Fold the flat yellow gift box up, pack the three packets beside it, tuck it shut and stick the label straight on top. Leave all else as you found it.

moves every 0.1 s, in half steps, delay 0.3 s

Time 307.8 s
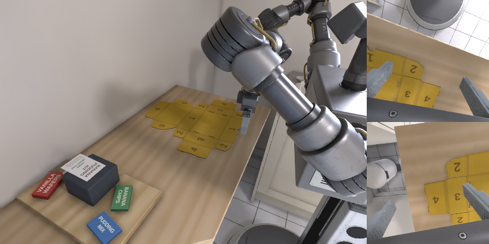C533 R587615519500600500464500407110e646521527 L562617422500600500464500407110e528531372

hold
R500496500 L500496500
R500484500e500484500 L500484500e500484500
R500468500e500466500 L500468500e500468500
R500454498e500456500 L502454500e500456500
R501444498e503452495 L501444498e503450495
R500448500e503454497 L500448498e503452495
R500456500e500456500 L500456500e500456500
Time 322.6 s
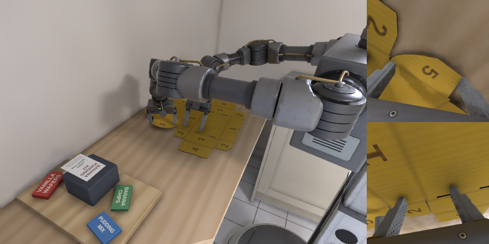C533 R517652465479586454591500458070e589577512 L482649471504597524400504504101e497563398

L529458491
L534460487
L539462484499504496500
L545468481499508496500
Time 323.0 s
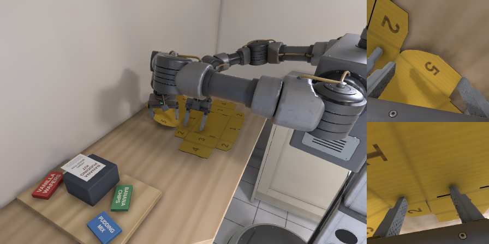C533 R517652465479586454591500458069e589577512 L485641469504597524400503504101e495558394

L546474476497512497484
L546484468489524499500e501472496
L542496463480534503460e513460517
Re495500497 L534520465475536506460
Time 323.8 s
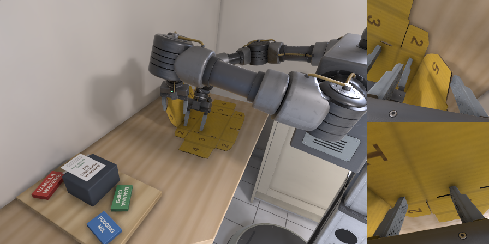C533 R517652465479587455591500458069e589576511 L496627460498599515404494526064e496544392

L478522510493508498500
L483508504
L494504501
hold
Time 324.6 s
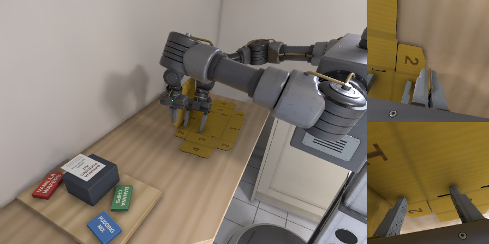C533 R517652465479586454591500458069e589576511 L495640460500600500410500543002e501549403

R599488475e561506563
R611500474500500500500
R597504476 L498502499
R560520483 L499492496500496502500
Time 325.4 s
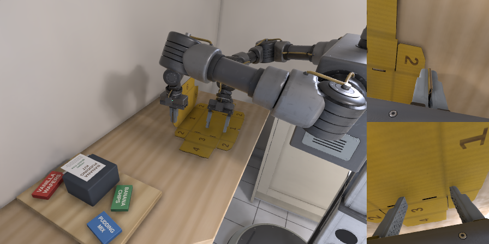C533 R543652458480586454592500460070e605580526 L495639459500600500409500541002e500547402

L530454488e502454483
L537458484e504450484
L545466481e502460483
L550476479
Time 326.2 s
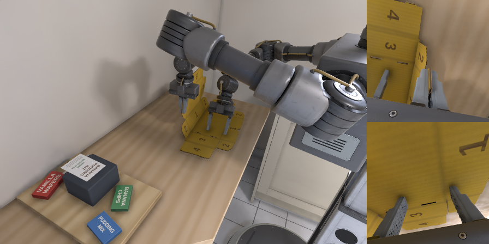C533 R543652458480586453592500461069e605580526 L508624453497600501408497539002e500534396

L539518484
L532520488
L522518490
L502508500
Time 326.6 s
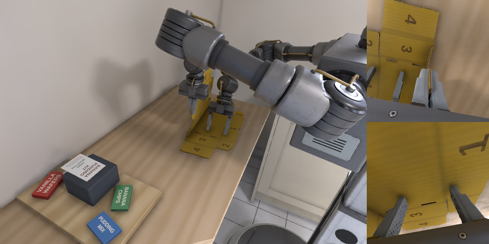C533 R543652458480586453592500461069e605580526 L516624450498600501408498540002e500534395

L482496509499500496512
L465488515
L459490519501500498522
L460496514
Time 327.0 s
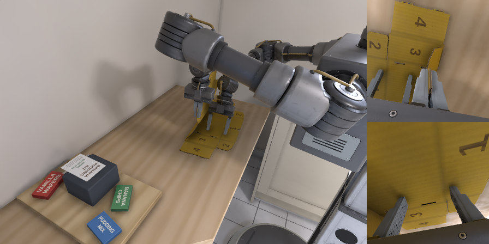C533 R543652458480586453592500461069e605580526 L518626449499600500408499540002e499535395

L466498502e499494494
L467496477
R500508500499500496475 L470492454500500500476
R497494503 L491494432
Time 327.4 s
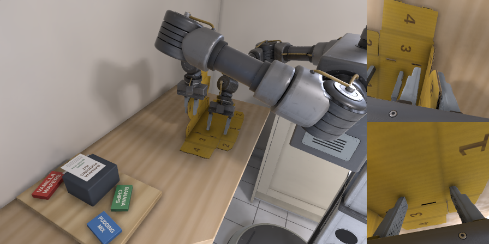C533 R543652458480586453592500461070e605580526 L511624451500600500408500540024e499535394

R486478512498500499500 L521498427
R460476531491502504500 L567508440
R440488550485502508500 L608518460e505502511
R436502557484502508500 L630526475e515506544
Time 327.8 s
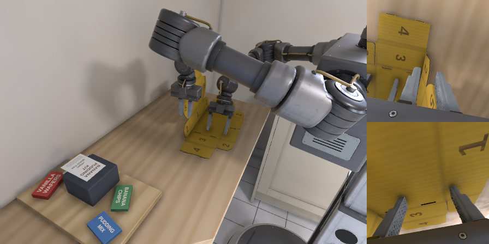C533 R542652458481586453592499461060e604579526 L508623441500600500408500540015e495533383

R442508550486502510500 L629530488e522508564
R466518527 L622536502e532522587
R485526508499500502500 L617542516e544532602
R498520500 L609546532e554538606
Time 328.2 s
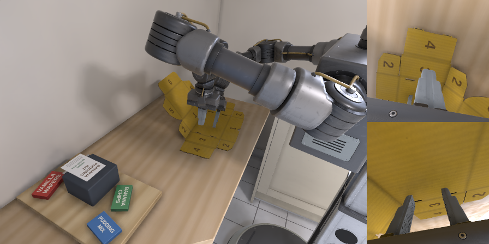C533 R531650468477580445592499460045e604580526 L529627433499600501408499540000e497534390

L601550549500500498500e561544604
L586550561e563548593
L578552565499500496500e566550582
L569556561
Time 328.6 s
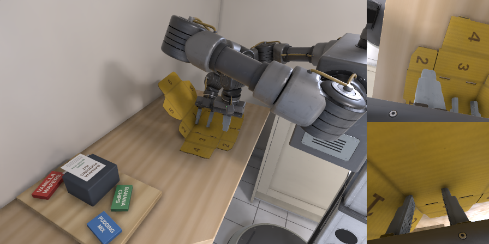C533 R527652470475578443592501460045e603582525 L552635437500600500408500540000e508542411

L556558552500500498500
L531554531
L505548513
L494530501
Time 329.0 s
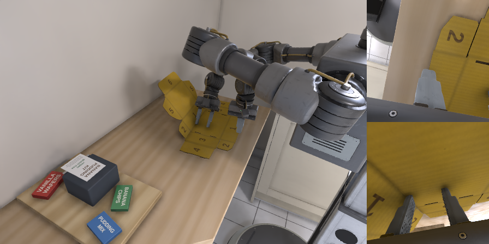C533 R528652470475578443592500460044e603582525 L568647450501600499408502540000e521552426

hold
hold
L493504506500488500500
L488504509500478500500
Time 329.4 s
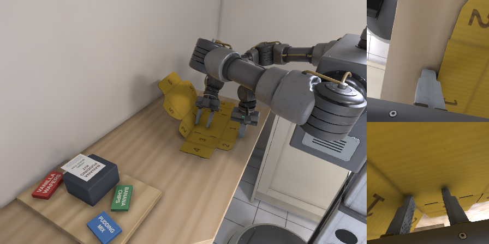C533 R528652470475578443592500460044e603582525 L571654453502600499408502540000e522558428

L486504510
L487504507504494499500
L489502505514498497500
L491502504525498494500
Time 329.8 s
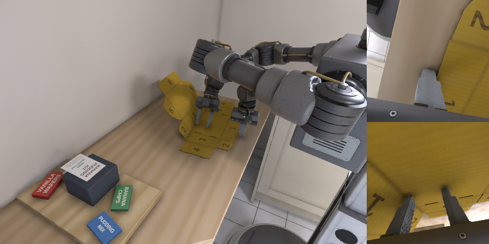C533 R528652470475578443592501460044e603582525 L570654454502600499405502531000e521558427

L491500504531500490500
L490498502531502490500e451512455
L490496502521518495500
L492494500508532500500
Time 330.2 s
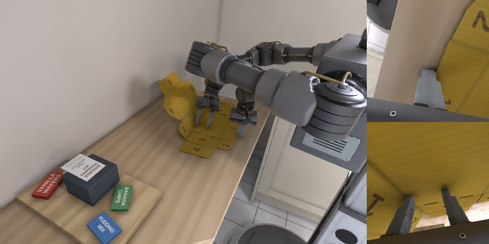C533 R528652470475578443592501460044e603582525 L570654454506599511405502530000e514560421

L492488500503526503500
L492482502504510507500
L491476504508500515500
L489470505511496520500
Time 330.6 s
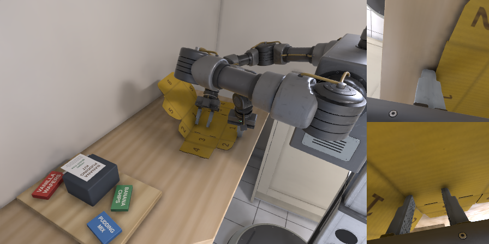C533 R527652470475578443592501460044e603582525 L569653454512597521410502544000e509561416

L482466509513492526500
L478466510514492530500
L472470511513492528500
L470474512512494524500
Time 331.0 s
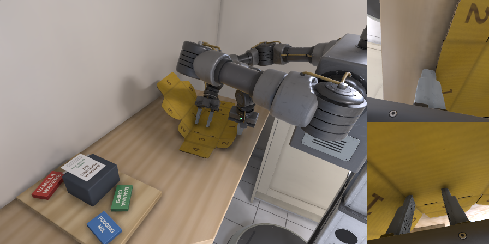C533 R527652470475578443592500460044e603582525 L568649454502596526411490544000e515554421

L470478512508494515500
L472482511502494508500
L472488511493492506500
L470492512484490510500e519474510
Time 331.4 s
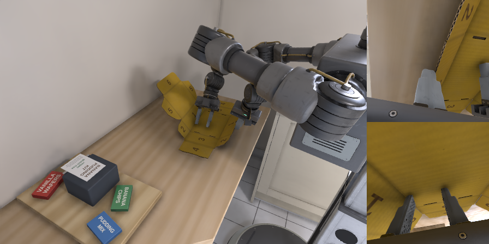C533 R527652470474578443592501460044e603582525 L564643456485593534412472538000e523547427

L469496514478490512500e531466515
L467498515478490512500e533462514
L463502516480494509500e525476510
L459504517482498509500
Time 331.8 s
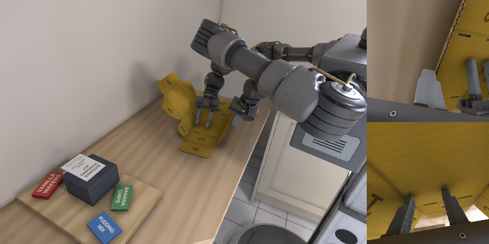C533 R527652470475578443592501460044e603582525 L559641458479594526411470535000e526541429

L457510517
L461514516497500503500
L466518513
L471518509
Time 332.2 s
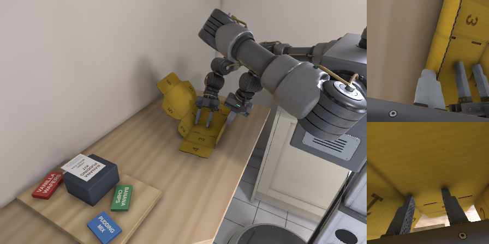C533 R527652470474578443592501460044e603582525 L553641461472595513412469536000e529539430

L479516507
L488510503
L510496491
L533488477500500498500
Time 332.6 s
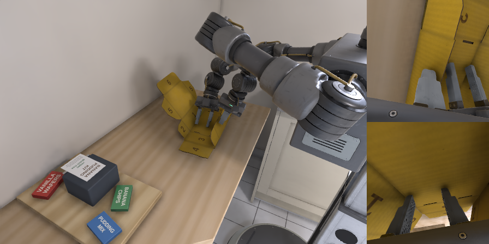C533 R527652470474578443592501460044e603582525 L547644463472595513412469537000e526541429

L552502460502500493500
R506508499501500498526 L554526443505500486500e494518500
R509494504503500497500 L534532421512502474500
R518480514509498496500 L509522405518504466500
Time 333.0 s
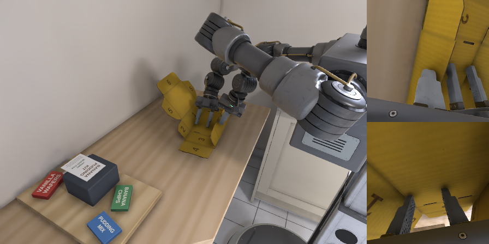C533 R527652470475578443592501460044e603582525 L551643461472595513412469536000e527541429

R539480542522498490500 L492514393523504461500
R561492563533498485500 L483508393525506459500
R571504571535498485500e518446524 L475504401524506463500
R564508564531498486500e510456516 L467502418520506472500
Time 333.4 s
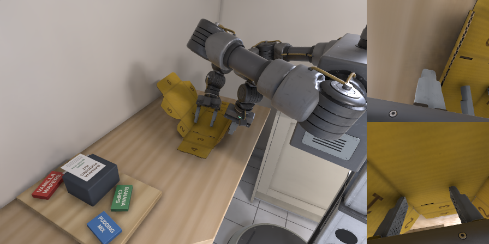C533 R530650473476581446592500460070e605577527 L557648445490597523408482536000e510548415

R542518543520498491500 L462502454512504483500
R517528518509500496500 L459506492506502490500
R505524505 L472504511
hold
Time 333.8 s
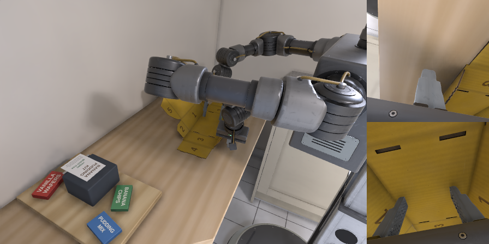C533 R543651486486593467592500461070e608570531 L551649425514592538407498538000e488563372

hold
hold
hold
L499500502
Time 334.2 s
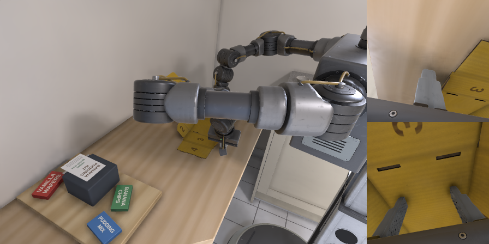C533 R544653487486594468592500461070e608570531 L546650426516591539408500538000e487565366

L497502503
L497502505
hold
L499500502
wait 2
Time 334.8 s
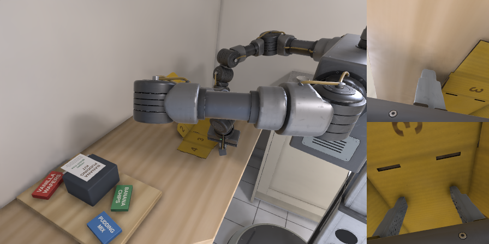C533 R544653487486594468592500461070e608571531 L546650426516591539408500538000e487565366

L490500509500504500500
L480498518500508500500
L472490521
L470484522
L469478531
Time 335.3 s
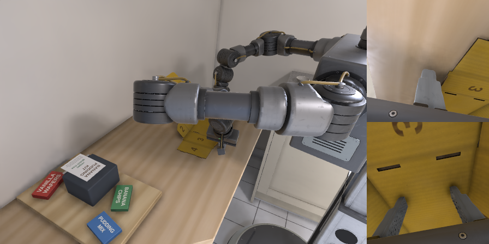C533 R544653487486594468592500461070e608571531 L543649428518591538409500542000e486564365

L470474543e501470514
L476470553e506466532
L488472559e509470543
L498482566
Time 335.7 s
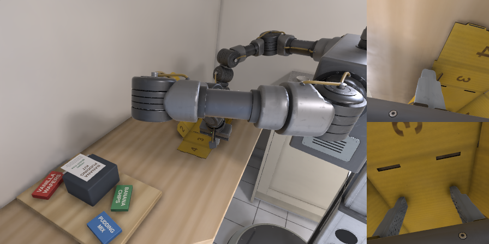C533 R544653487486594468592500461070e608570531 L538645433518591538409500542000e486560365

L504494571
L514508563
L521516552
L527520541
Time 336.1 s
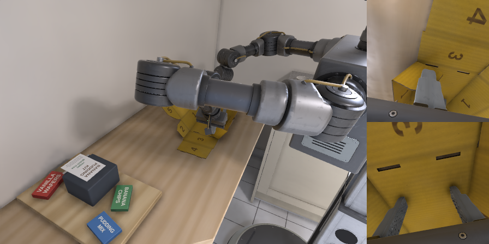C533 R544653487486594468592500461070e608571531 L537641446518591538409500542000e488556375

L531522533
L531520523
L528518514
L520512507
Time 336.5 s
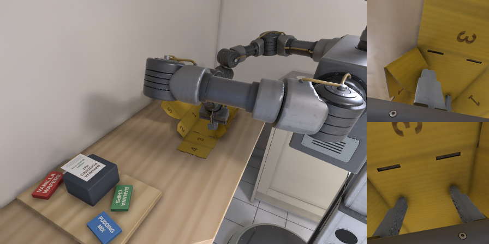C533 R544653487486594468592500461070e608571531 L543645456518591538409500542000e491559386

L515506502
L498486492e497484495
L479464481502500500500e488464468
L452448465506500500500
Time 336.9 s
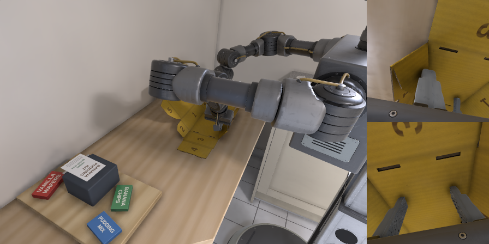C533 R544653487486594468592500461070e608571531 L546647457518591538409500542000e493562390

L431446454510498499500
L411454448514498499500
L397472452516498498500
L390498464512498499500e489516381
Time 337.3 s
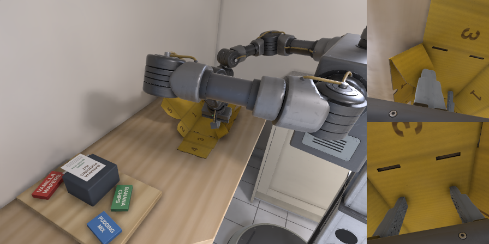C533 R544653487486594468592500461070e608570531 L538638451517589542409498541000e489555377

L385520476506498499500e494518413
L387536487e496522445
L392546496502500500500e499526471
L416558511e498530507
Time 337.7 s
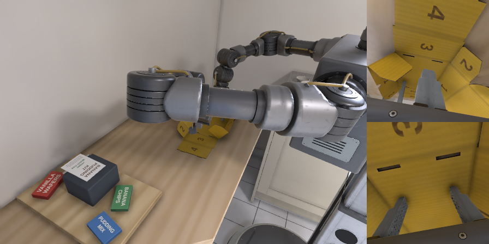C533 R544653487486594468592500461070e608571531 L516636442517585550408496540000e486557352

L439556528
L464550538
L483540537
L499518529
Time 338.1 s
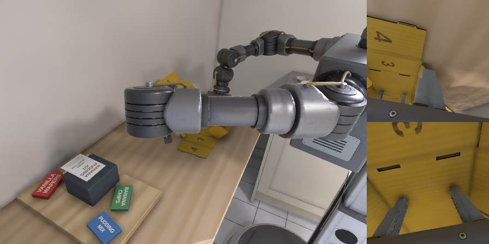C533 R544653487487594468592500461070e608570531 L498647444518584551408496540000e486563352

L511500518
L520486507
L527476499
L535468499
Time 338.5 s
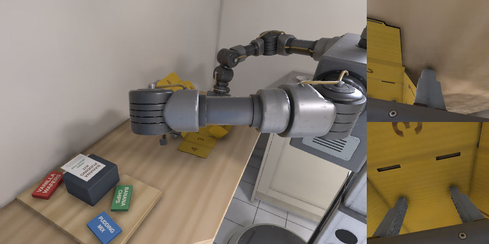C533 R544653487486594468592500461070e608570531 L497651449518584550408496540000e486566358

L543464508
L549462521
L551464532
L551476545e504482548
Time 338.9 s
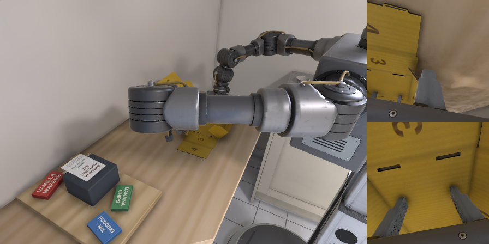C533 R544653487487594468592500461070e608570531 L503645449517585550408495539000e486563357

L550490551
L540506552
L530518552
L514524548
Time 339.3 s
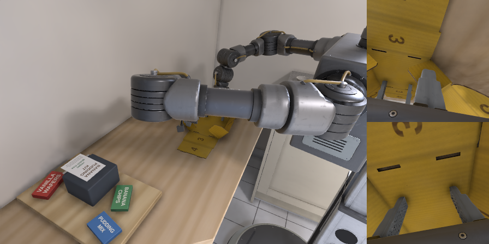C533 R544653487486594468592500461070e608570531 L514640457517585550408495540000e486560366

L507526544
L499524535
L494520526
L494514518
